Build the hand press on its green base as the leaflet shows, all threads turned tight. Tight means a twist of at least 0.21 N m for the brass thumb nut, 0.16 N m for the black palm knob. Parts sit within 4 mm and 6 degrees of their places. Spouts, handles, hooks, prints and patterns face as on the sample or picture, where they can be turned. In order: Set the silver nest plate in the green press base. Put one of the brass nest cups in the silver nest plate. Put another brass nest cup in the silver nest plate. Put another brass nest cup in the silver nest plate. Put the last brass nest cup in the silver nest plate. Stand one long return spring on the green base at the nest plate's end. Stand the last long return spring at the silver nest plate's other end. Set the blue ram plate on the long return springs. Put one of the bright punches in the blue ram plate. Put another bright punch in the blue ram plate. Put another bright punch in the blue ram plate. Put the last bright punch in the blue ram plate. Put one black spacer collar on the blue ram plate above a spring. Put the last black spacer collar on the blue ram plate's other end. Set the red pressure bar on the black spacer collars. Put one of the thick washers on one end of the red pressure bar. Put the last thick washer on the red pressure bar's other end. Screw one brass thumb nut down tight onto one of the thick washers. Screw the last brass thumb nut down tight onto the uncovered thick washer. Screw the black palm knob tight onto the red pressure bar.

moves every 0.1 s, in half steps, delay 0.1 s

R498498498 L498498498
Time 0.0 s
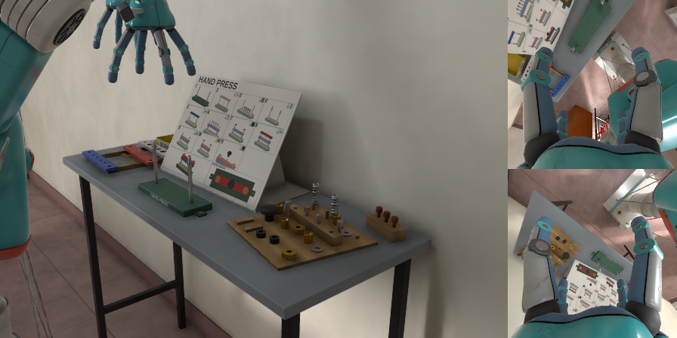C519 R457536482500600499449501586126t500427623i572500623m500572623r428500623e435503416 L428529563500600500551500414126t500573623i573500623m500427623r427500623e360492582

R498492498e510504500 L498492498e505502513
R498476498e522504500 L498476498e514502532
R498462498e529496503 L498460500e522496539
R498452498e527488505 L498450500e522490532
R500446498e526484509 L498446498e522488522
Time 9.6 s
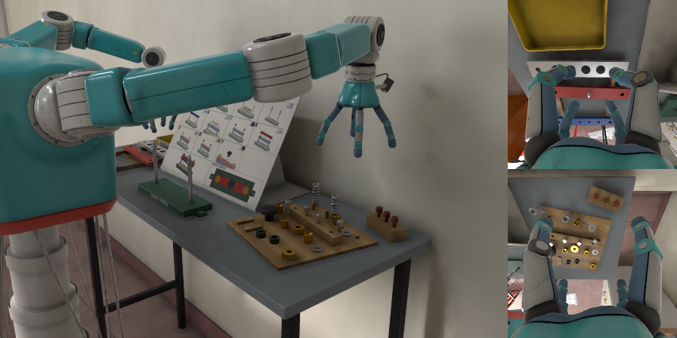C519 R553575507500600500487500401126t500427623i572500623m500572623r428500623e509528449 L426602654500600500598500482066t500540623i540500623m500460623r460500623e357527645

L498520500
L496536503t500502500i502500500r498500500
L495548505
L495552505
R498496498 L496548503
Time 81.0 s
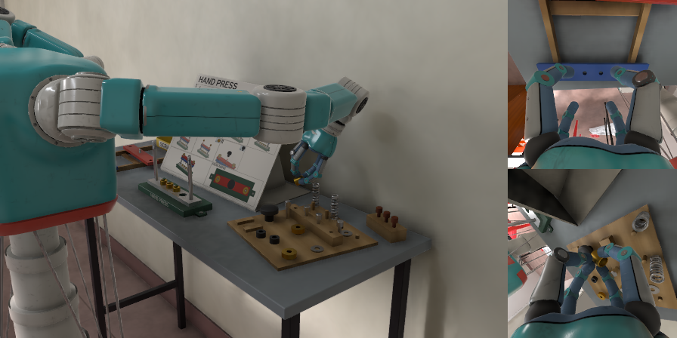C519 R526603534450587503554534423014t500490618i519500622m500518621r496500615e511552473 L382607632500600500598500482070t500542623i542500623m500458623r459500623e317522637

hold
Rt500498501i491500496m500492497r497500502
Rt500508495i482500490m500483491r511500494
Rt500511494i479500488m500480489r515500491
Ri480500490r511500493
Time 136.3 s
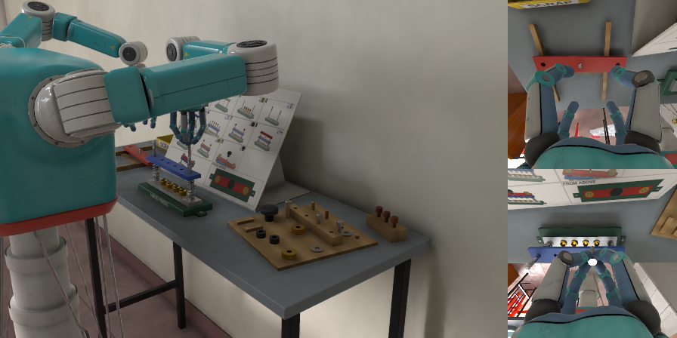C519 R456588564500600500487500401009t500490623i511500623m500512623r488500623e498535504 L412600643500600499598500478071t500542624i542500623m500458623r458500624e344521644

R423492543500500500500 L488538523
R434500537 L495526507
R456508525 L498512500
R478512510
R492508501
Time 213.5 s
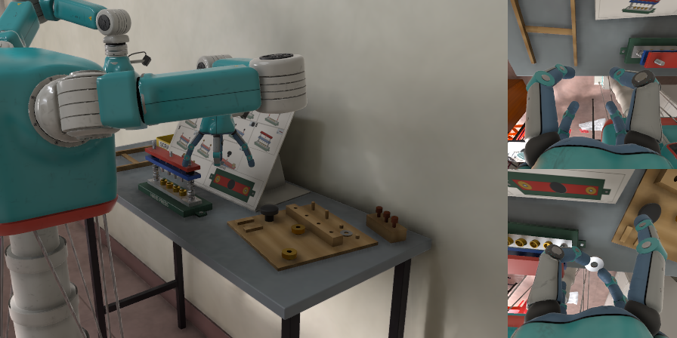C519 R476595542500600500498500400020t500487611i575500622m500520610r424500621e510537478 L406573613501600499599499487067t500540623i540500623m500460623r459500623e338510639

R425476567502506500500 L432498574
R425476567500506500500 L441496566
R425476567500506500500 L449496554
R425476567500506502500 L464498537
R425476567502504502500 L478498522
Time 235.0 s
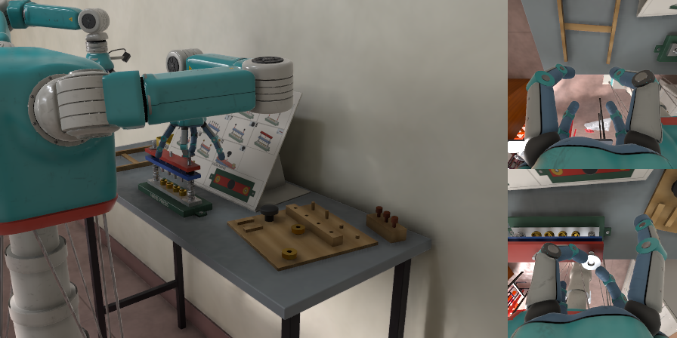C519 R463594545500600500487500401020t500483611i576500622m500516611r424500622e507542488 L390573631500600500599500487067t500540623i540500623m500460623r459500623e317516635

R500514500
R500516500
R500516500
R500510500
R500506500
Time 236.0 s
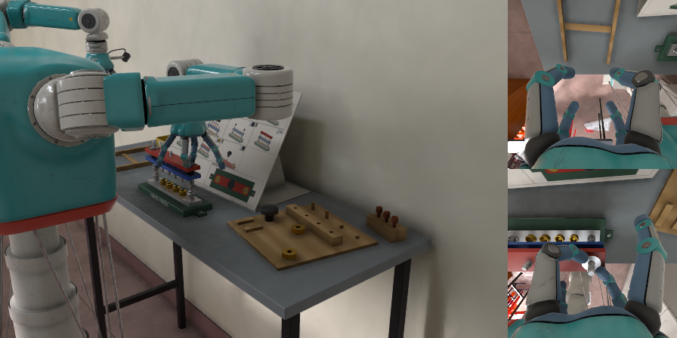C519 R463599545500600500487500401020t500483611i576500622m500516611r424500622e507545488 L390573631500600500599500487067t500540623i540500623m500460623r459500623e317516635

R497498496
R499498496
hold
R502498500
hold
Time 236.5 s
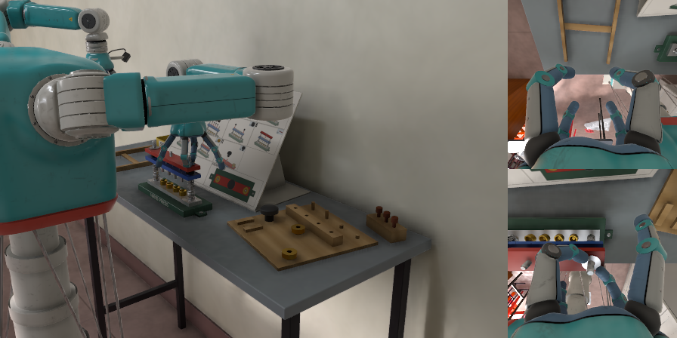C519 R463599545500600500487500401020t500483611i576500622m500516611r424500622e507545488 L390573631500600500599500487067t500540623i540500623m500460623r459500623e317516635

R500498500
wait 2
Rt500503499m500496498
Rt500499500m500499500
Rt500498500m500502500
Rt500497500m500503500
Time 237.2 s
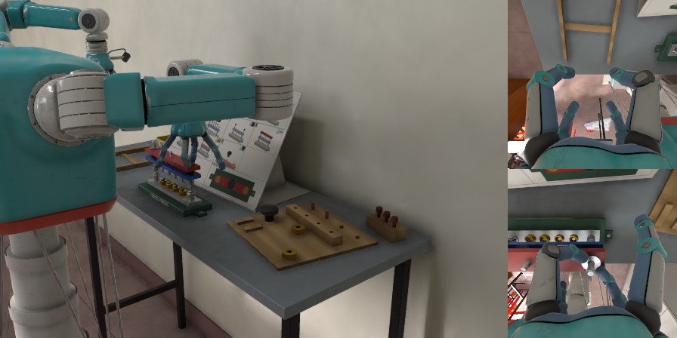C519 R463600545500600500487500401021t500482611i576500622m500517611r424500622e507545488 L390573631500600500599500487067t500540623i540500623m500460623r459500623e317516635

Rt500496500i501500499m500505500r499500499
R498496498t500495500i510500495m500507500r490500494
Ri514500492m500505500r488500493
Ri513500493r488500493
Ri510500493r490500493
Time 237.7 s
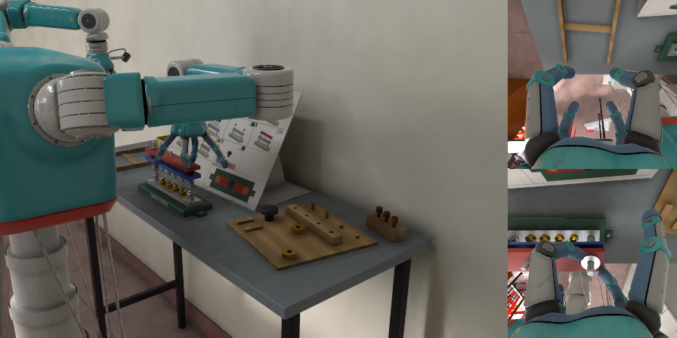C519 R463599545500600500487500401033t500477611i589500614m500523611r412500615e507545488 L390573631500600500599500487067t500540623i540500623m500460623r459500623e317516635

Ri508500494r492500494
R498492500i506500495r493500495
R498484500
R498478498
R500474498r499500499
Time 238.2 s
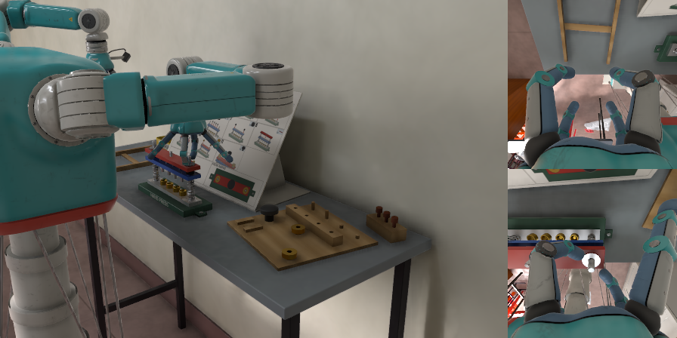C519 R463597545500600500487500401034t500476611i596500609m500523611r404500609e507543488 L390573631500600500599500487067t500540623i540500623m500460623r459500623e317516635

R500480498
hold
R500496500
hold
hold
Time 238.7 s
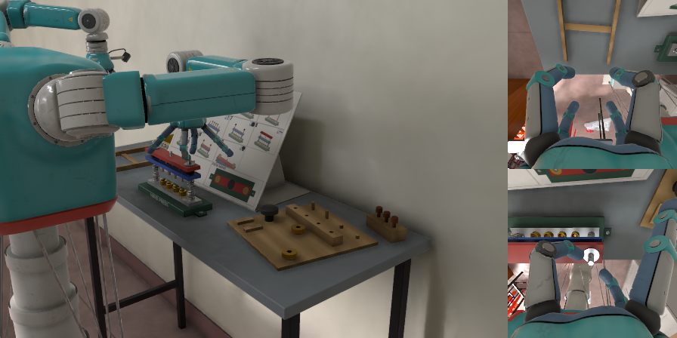C519 R463594545500600500487500401034t500476611i596500609m500523611r404500608e507542488 L390573631500600500599500487067t500540623i540500623m500460623r459500623e317516635

R498498498t500498502m500502502
Rt500488509m500512509
Rt500470514m500530514
Rt500459510m500541510
Rm500537503
Rt500478498m500524498
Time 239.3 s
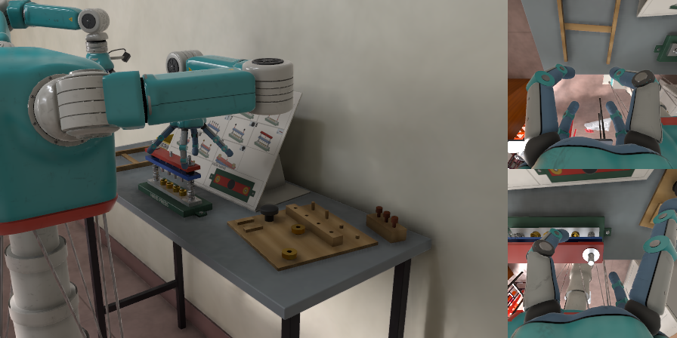C519 R463595545500600500487500401118t500435625i596500609m500566625r404500608e507542488 L390573631500600500599500487067t500540623i540500623m500460623r459500623e317516635

hold
hold
hold
R500486500
R502474498
R520472486500498500500
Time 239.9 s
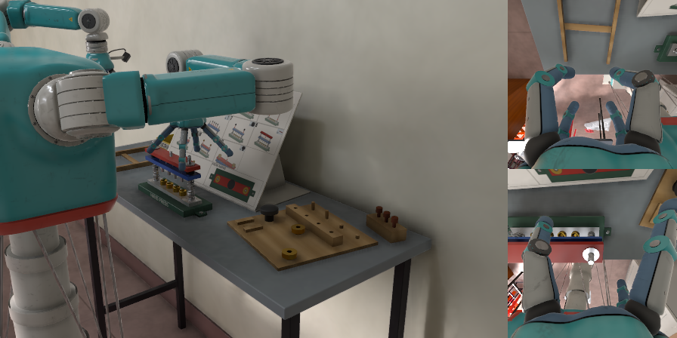C519 R463593545500600500487500401126t500427623i596500609m500573623r404500608e507541488 L390573631500600500599500487067t500540623i540500623m500460623r459500623e317516635

R542478472500496500500t500504500m500496500
R564498460500494500500t500512500m500488500
R578518451500492500500t500512500
R586528447500492500500t500510499m500490499
R586530447500492498500t500507499m500490499
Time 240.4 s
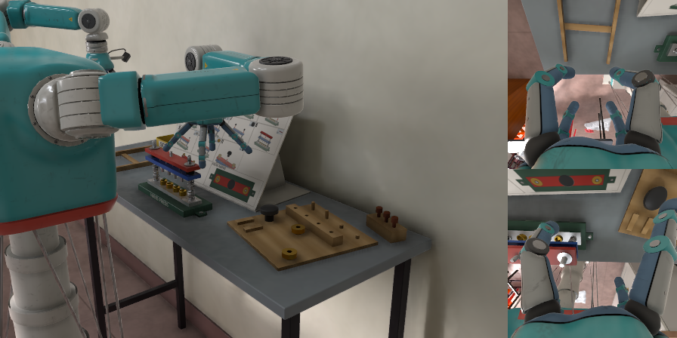C519 R479593536499600500492500400109t500439624i596500609m500561624r404500608e512541468 L390573631500600500599500487067t500540623i540500623m500460623r459500623e317516635

R586532447500492498500t500506500m500489500
R586532447502492500500t500505500m500488500
R586532447500492500500t500506500m500488500
R586530449500490498500t500507500m500488500
R586530449500490500500t500508500m500488500
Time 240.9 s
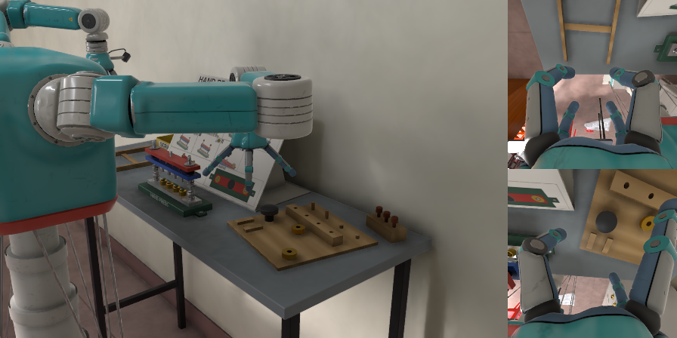C519 R505603519500600500501500400081t500449623i596500609m500544623r404500608e511544447 L390573631500600500599500487067t500540623i540500623m500460623r459500623e317516635

R584532448500492500500t500508500m500488500
R573534454500494498500t500508500m500488500
R560532462500494498500t500508500m500493500
R538528477t500512500m500495500
R518522488502498500500t500512500m500496500
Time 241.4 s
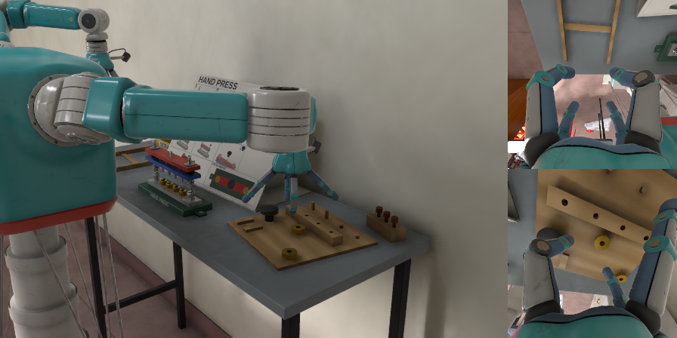C519 R523613508500600500507500400055t500462623i596500609m500530623r404500608e509547438 L390573631500600500599500487067t500540623i540500623m500460623r459500623e317516635

R506510497t500506500m500498500
Rt500505498i499500501m500488496r502500501
Rt500503500i500500499m500499500r499500500
Rt500506499i499500500m500493498r501500501
Rt500511497i497500502m500488495r502500502
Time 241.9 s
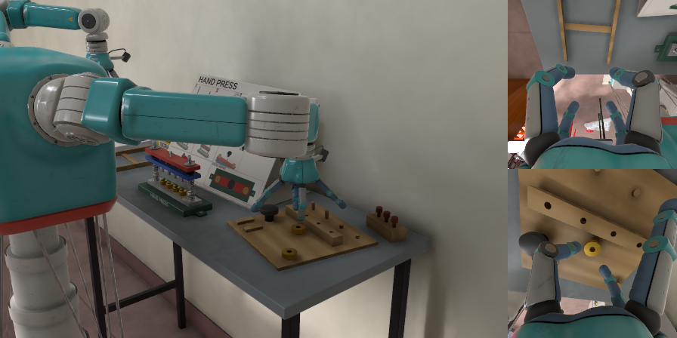C519 R524614507500600500508500400038t500472622i594500610m500524622r404500609e509547437 L390573631500600500599500487067t500540623i540500623m500460623r459500623e317516635

Rt500500501i502500498m500501500r499500500
Rt500497501i503500497m500507502
Rt500495502i506500494
R498500500m500506502
R498510500
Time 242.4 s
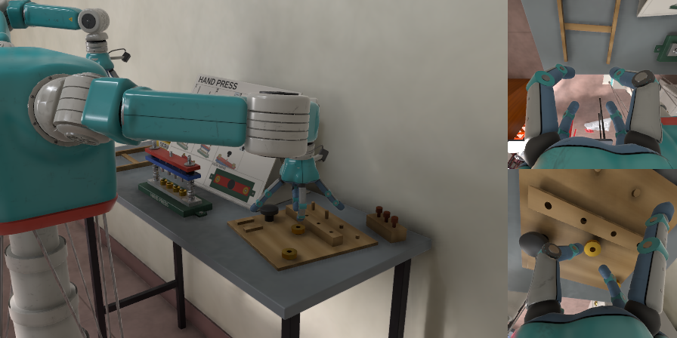C519 R524614508500600500508500400039t500473623i592500612m500526622r404500609e509547438 L390573631500600500599500487067t500540623i540500623m500460623r459500623e317516635

R500520498i503500497
R500526498i503500497
R500528498
R500526498
R500520500
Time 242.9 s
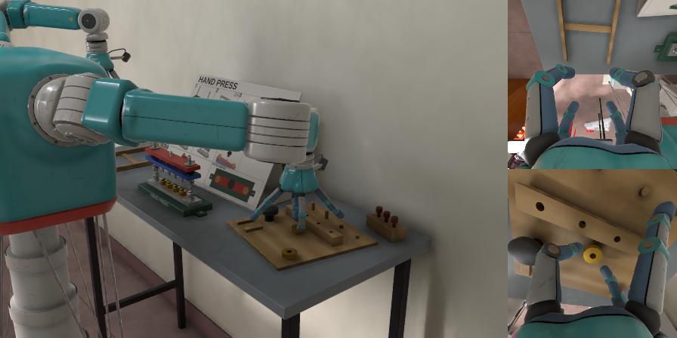C519 R524621507500600500508500400041t500473623i593500612m500527623r404500609e509551438 L390573631500600500599500487067t500540623i540500623m500460623r459500623e317516635

R498510500
hold
hold
Rt500504500m500496500
Rt500512500m500489500
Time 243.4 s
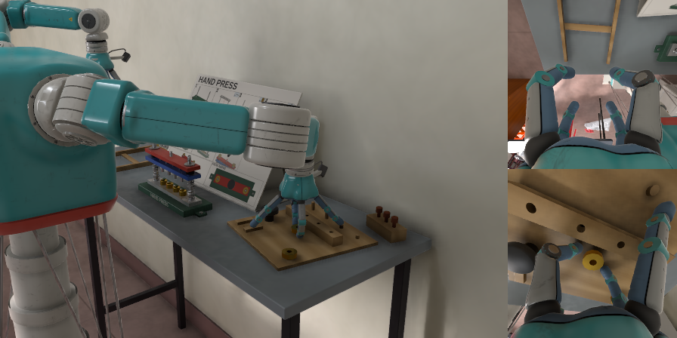C519 R524623508500600500508500400040t500473623i593500612m500526623r404500609e509552439 L390573631500600500599500487067t500540623i540500623m500460623r459500623e317516635

Rt500505499i503500497m500493498r501500501
Rt500502500m500498500r500500499
Rt500503499m500495498r501500500
Rt500512495i502500498m500485493r503500503
Rt500519491i499500501m500475487
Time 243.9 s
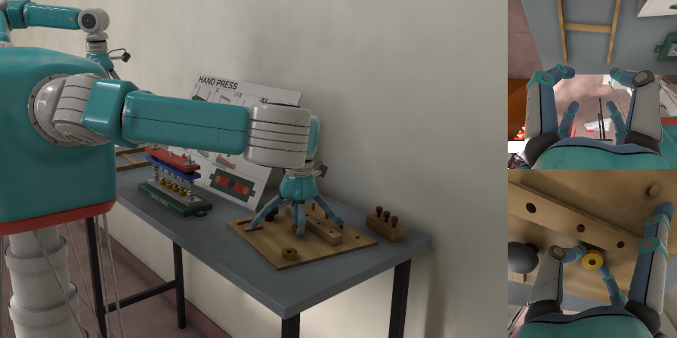C519 R524623508500600500508500400025t500481623i592500612m500519622r405500609e509552439 L390573631500600500599500487067t500540623i540500623m500460623r459500623e317516635

Rt500520489i497500502m500473484r505500504
Ri496500503r505500504
Ri496500503r505500504
Ri494500504r506500504
Ri495500503
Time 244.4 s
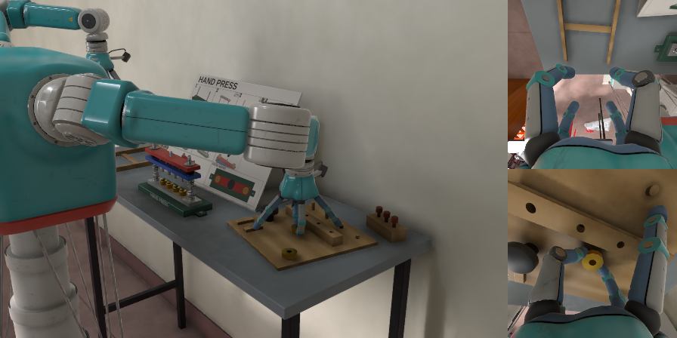C519 R524623508500600500508500400023t500482622i587500616m500518622r411500615e509552439 L390573631500600500599500487067t500540623i540500623m500460623r459500623e317516635

Ri497500502r506500504
R500494498i497500502r506500503
R500486498
R498472500i498500501r505500503
R496454501498498500500r505500503e502470502
R494436503498494500500e502464502
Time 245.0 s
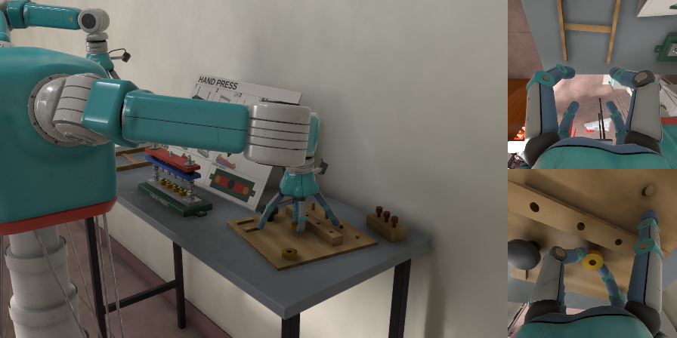C519 R524618508500600500508500400023t500482622i581500620m500518622r421500620e509548438 L390573631500600500599500487067t500540623i540500623m500460623r459500623e317516635

R480420514500482500500i499500500r502500501 Le500498498
R462414525500464500500
R445430541500442500500i498500501
R429454554500428500500i497500502
R424468561500420500500
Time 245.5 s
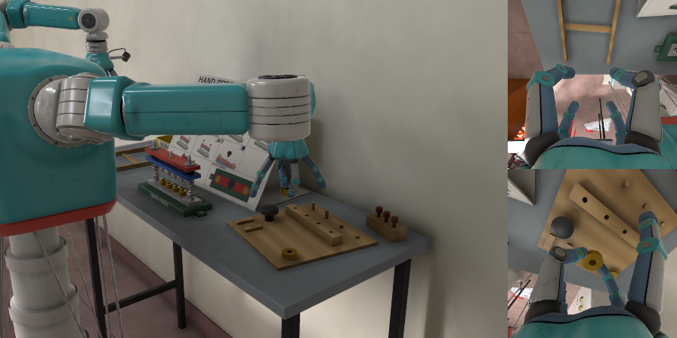C519 R512600517500600500548500412023t500482622i579500620m500518622r423500622e510541444 L390573631500600500599500487067t500540623i540500623m500460623r459500623e317516635

R422474563500418500500
R420476562500418500500i500500499r501500500
R420478562500418500500
R420478562500418500500
R420478562500416500500i498500501r501500500
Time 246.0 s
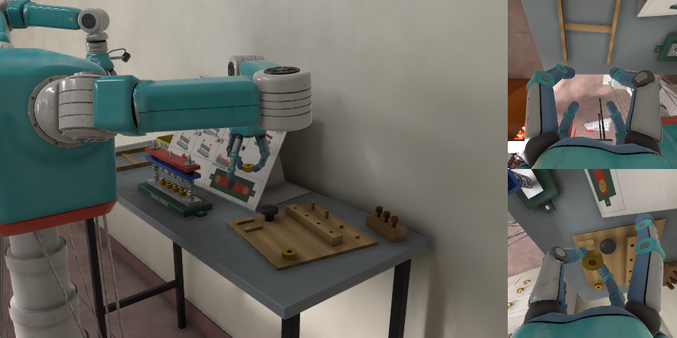C519 R491594535500600500596500473023t500482622i578500621m500518622r424500622e512542466 L390573631500600500599500487067t500540623i540500623m500460623r459500623e317516635

R420476562500416500500
R420476562500418500500
R422478561500418500500
R422478561500418502500
R420476562500418502500
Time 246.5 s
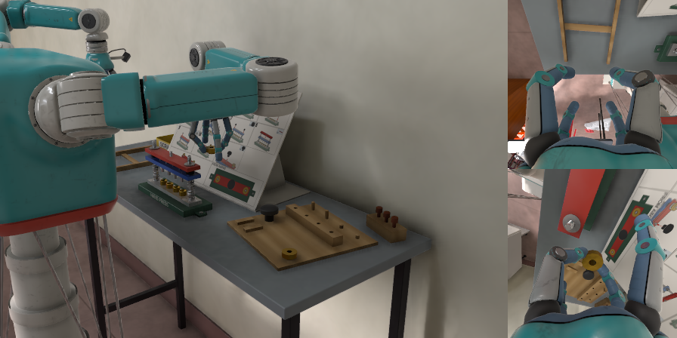C519 R469588553500600500586500551023t500482622i576500622m500518622r425500622e506541491 L390573631500600500599500487067t500540623i540500623m500460623r459500623e317516635

R420476562502418500500
R420478562502416500500
R422478561502416500500
R422478561500418500500
R424480559500420500500
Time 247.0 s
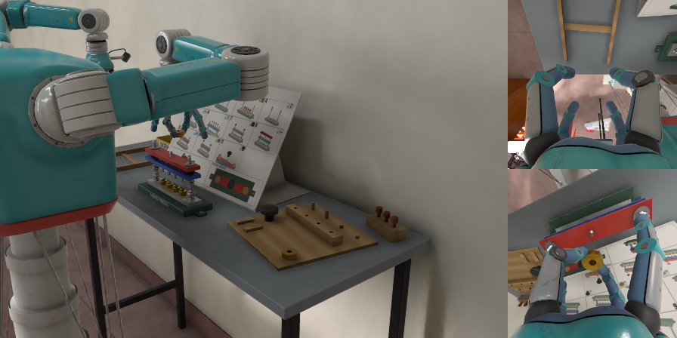C519 R448583571500600500524500597023t500482622i576500622m500518622r425500622e491538513 L390573631500600500599500487067t500540623i540500623m500460623r459500623e317516635

R432486551502430500500
R447494541502444500500
R466504525500464500500
R482510514500480500500
R493506505
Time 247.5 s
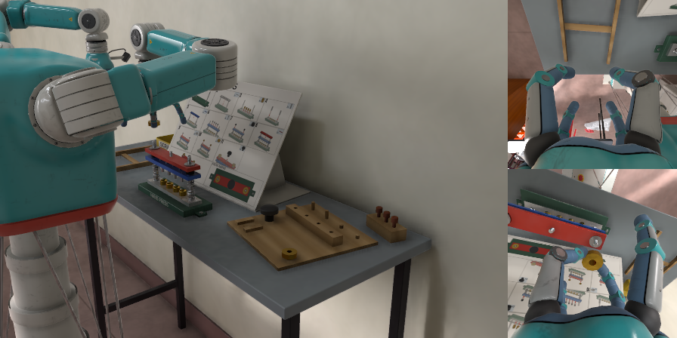C519 R435583581500600500479500598023t500482622i576500622m500518622r425500622e479537524 L390573631500600500599500487067t500540623i540500623m500460623r459500623e317516635

R498500500502498500500
R498498498
R498498498500500500500
hold
hold
R500504498500490500500
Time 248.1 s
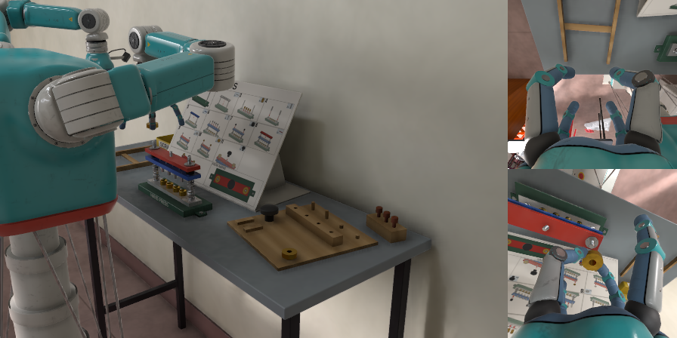C519 R435583581500600500478500598023t500482622i576500622m500518622r425500622e479537524 L390573631500600500599500487067t500540623i540500623m500460623r459500623e317516635

R500512498500480500500
R500520498498468500500
R500526498498460500500
R500524498500468500500
R500516498500482500500
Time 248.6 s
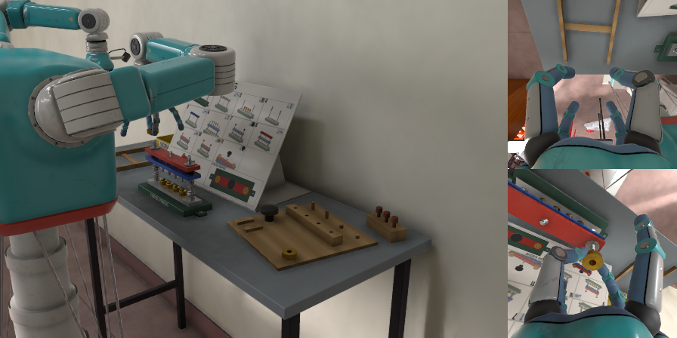C519 R435589581500600499452501588023t500482622i575500622m500518622r425500622e480541524 L390573631500600500599500487067t500540623i540500623m500460623r459500623e317516635

R500510498
R500510500
R498512500
R498512500
R500510498
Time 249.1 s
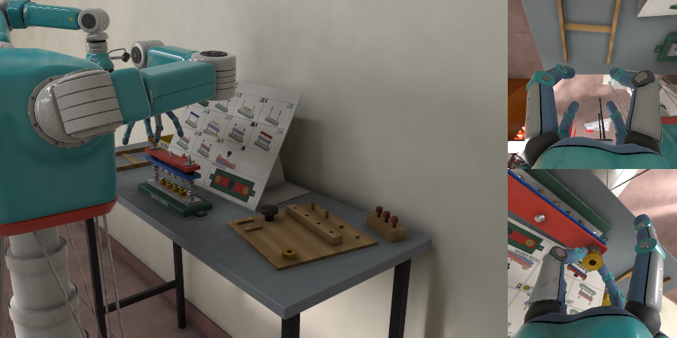C519 R435593581500600499449501586023t500482622i575500622m500518622r425500622e480543524 L390573631500600500599500487067t500540623i540500623m500460623r459500623e317516635

R500508498
R500504498
hold
hold
R500498500500544498500
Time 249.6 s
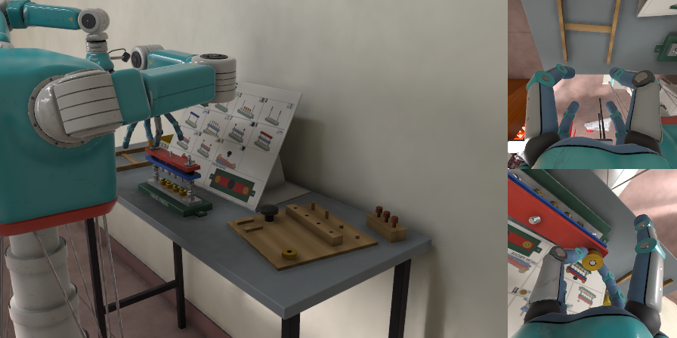C519 R435595580500600499449501586023t500482622i575500622m500518622r425500622e480544524 L390573631500600500599500487067t500540623i540500623m500460623r459500623e317516635

R500498500500586498500
R500498498500600500500
R500498498500602500500
R500498500500602498500
R500498500500604498500
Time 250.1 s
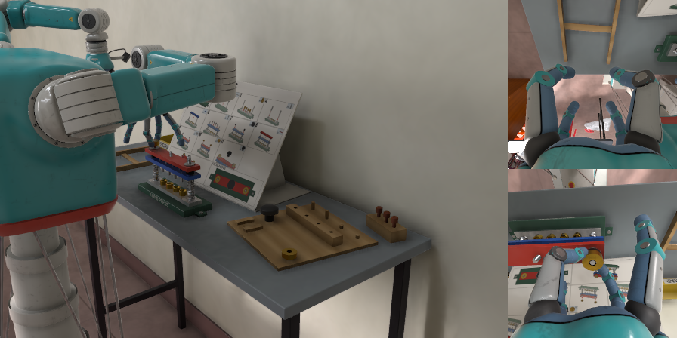C519 R435595580500600499545501589023t500482622i575500622m500518622r425500622e480543524 L390573631500600500599500487067t500540623i540500623m500460623r459500623e317516635

R500498500500604498500
R500498500500602498500
R500498500502602498500e500506500
R500498500502602500500
R500498498500604500500
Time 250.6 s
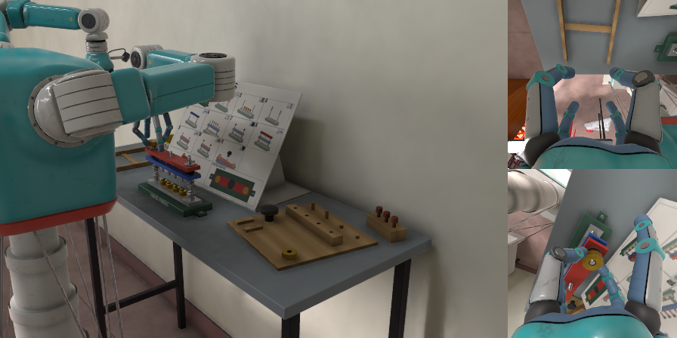C519 R435595581500600499599500512023t500482622i575500622m500518622r425500622e480544524 L390573631500600500599500487067t500540623i540500623m500460623r459500623e317516635

R500498500500604498500
R500498500500602498500
R500498498500602498500
R500498498500602498500
R500498498500602498500
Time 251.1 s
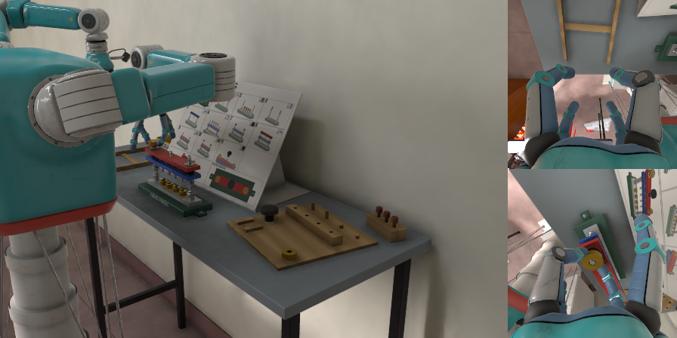C519 R435595581500600498573499431023t500482622i575500622m500518622r425500622e479543524 L390573631500600500599500487067t500540623i540500623m500460623r459500623e317516635

R500498498500602498500e500506500
R500498498500602498500
R500498498500604498500
R500498498500604498500
R500498498500602498500
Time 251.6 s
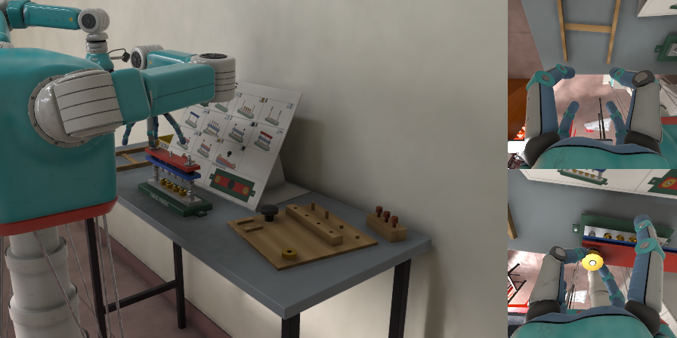C519 R435595581500600499474499403023t500482622i575500622m500518622r425500622e479543524 L390573631500600500599500487067t500540623i540500623m500460623r459500623e317516635

R500498498500602500500
R500498498500602500500
R500498498500602498500e500506500
R500496498500602498500
R500496498500602498500
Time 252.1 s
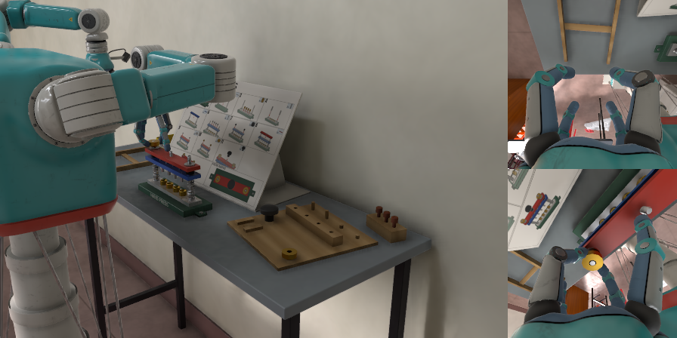C519 R435595581500600499406500467023t500482622i575500622m500519622r425500622e480544524 L390573631500600500599500487067t500540623i540500623m500460623r459500623e317516635

R500498498500604498500
R500498498500604500500
R500496498500602500500
R500496498500596498500e502506498
R500498498500560498500
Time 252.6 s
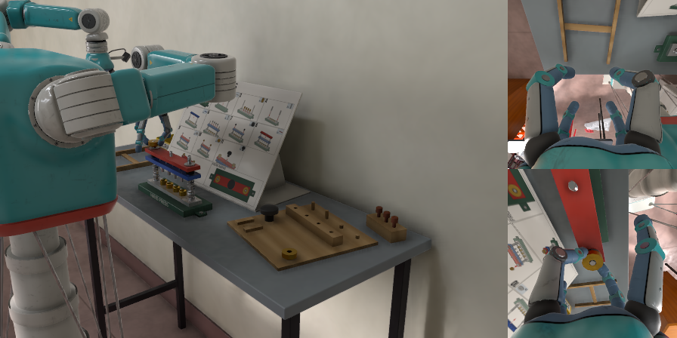C519 R435595581500600499414501550023t500483622i575500622m500519622r425500622e480544524 L390573631500600500599500487067t500540623i540500623m500460623r459500623e317516635

R500496498500520500500
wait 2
Rt500514493m500479489
Rt500505498m500492497
Rt500499500m500501500
Rt500498500m500502500
R498498500t500497500m500503500
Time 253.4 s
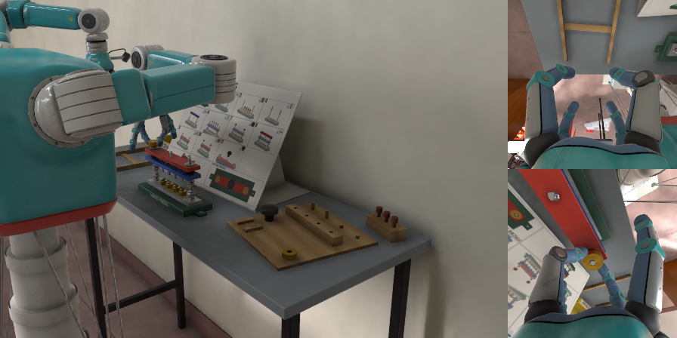C519 R435595580500600499418501558026t500481623i575500622m500521623r425500622e480544524 L390573631500600500599500487067t500540623i540500623m500460623r459500623e317516635

Rt500497500m500503500
Rt500497500i501500499r499500499
Rt500497500i509500495r491500495
Rt500497500i514500492m500502500r488500494
Ri514500492r484500491
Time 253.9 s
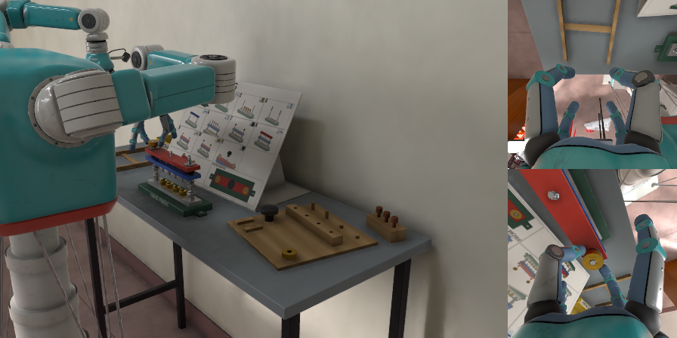C519 R435595581500600499418501558035t500476623i582500618m500524623r419500618e479544524 L390573631500600500599500487067t500540623i540500623m500460623r459500623e317516635

Ri512500492r490500493
R500494498i508500494r491500493
R500490498i505500495r494500495
R500488498i503500497r496500497
R498490498t500499500i502500498r497500498
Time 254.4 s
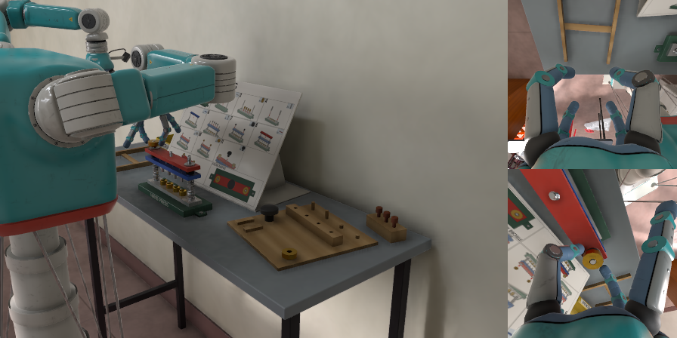C519 R435593581500600499418501558037t500475623i594500610m500525623r405500609e480543524 L390573631500600500599500487067t500540623i540500623m500460623r459500623e317516635

R498492498
hold
hold
R500498500
Rt500500501
Rt500493503i497500503m500507503r504500503
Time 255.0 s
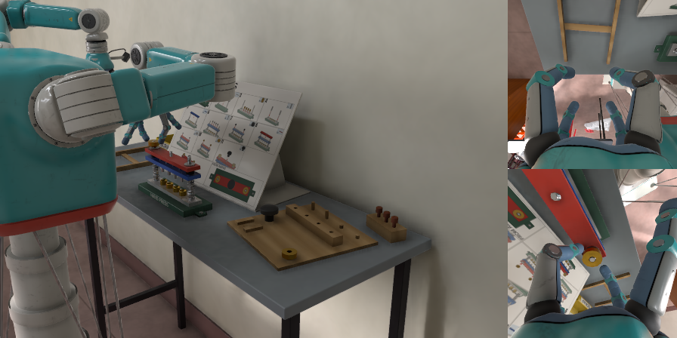C519 R435593581500600499418501558038t500474623i596500609m500525623r403500608e479543524 L390573631500600500599500487067t500540623i540500623m500460623r459500623e317516635

Rt500478505i490500508m500522505r511500508
Rt500463502i482500512m500535502r518500512
Rt500464498i480500512m500539498r519500511
Rt500474496i485500508m500529496r515500508
Rt500486496m500517496
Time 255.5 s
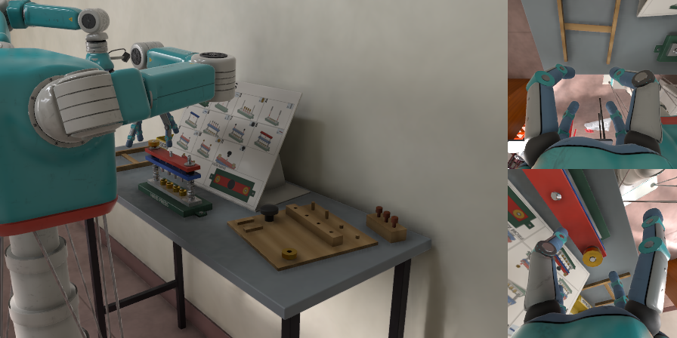C519 R435593581500600499418501558120t500433625i577500622m500566625r424500621e479543524 L390573631500600500599500487067t500540623i540500623m500460623r459500623e317516635

Rt500494498
hold
R500498498500494500500t500504499i495500500m500497499r505500500
R500498498500456500500t500513500i487500500m500488500r512500500
R500498498500418502500m500488500r512500500
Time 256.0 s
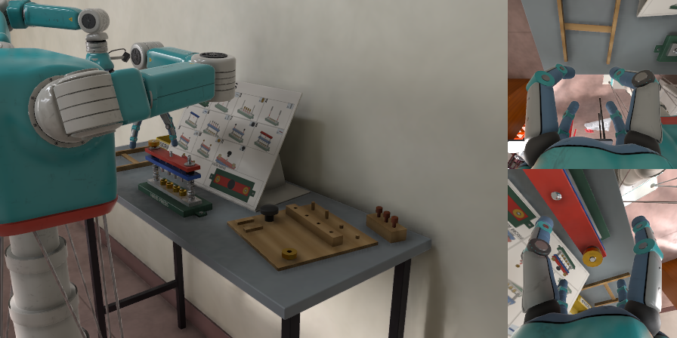C519 R435593580500600499415501552126t500430623i570500623m500570623r430500623e480543524 L390573631500600500599500487067t500540623i540500623m500460623r459500623e317516635

R498496500500400502500t500510500i489500500m500489500r511500500
R498496500500396500500t500506500i489500500m500489500r511500500
R498498498500398500500t500505500i488500500m500489500r511500500
R500498498500398502500t500505500i489500500m500489500r511500500
R500498498500396502500t500506500i489500500m500489500r511500500
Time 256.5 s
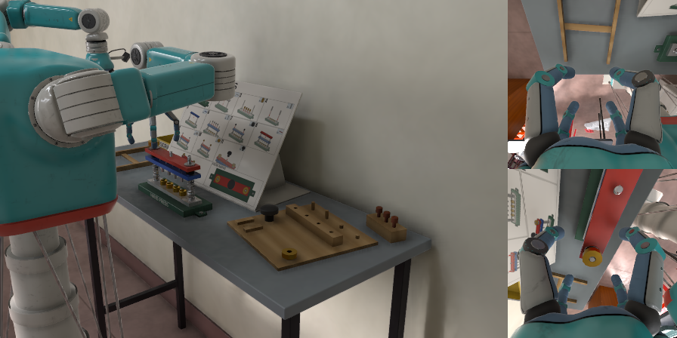C519 R435593580500600498408500461094t500444623i551500623m500552623r448500623e479543524 L390573631500600500599500487067t500540623i540500623m500460623r459500623e317516635

R500498500500396502500t500507500i488500500m500489500r511500500
R498496500500398500500t500508500i488500500m500488500r512500500
R498496498502398500500t500509500i488500500m500488500r512500500
R500498498500396502500t500509500i488500500m500488500r512500500
R500498500500396502500t500511500i489500500m500488500r512500500
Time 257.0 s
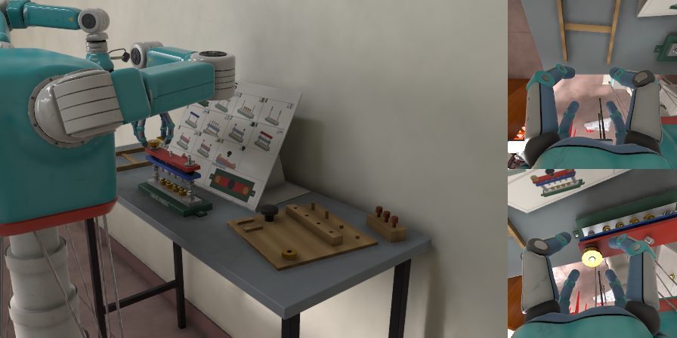C519 R435593580500600499491499400063t500457623i534500624m500534624r466500624e480542524 L390573631500600500599500487067t500540623i540500623m500460623r459500623e317516635

R500498500500398502500t500512500i494500500m500494500r506500500
R498496498500398500500t500512500i495500500m500495500r505500500
R500496498500396500500t500502499i495500499m500495499r504500499
R498498498500396502500t500506498i488500496m500488496r512500496
R500498498500398502500t500502499i498500499m500498499r502500499
